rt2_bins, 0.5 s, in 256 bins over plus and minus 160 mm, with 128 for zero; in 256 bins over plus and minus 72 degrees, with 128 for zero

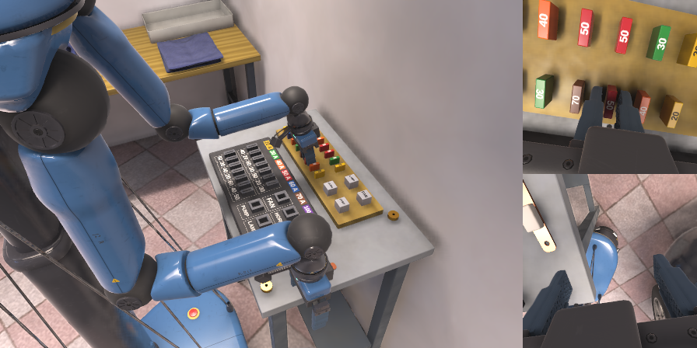R 363 -284 66, 0 0 -100, 0 -100 0, 94. L 572 154 37, 21 0 -98, 0 -100 0, 18. Base. Camera 188 -635 806, 20 70 -69, 94 -34 -7

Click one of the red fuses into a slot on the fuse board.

0 128 128 128 128 128 128 0 127 129 141 128 128 128 255 128 128 128
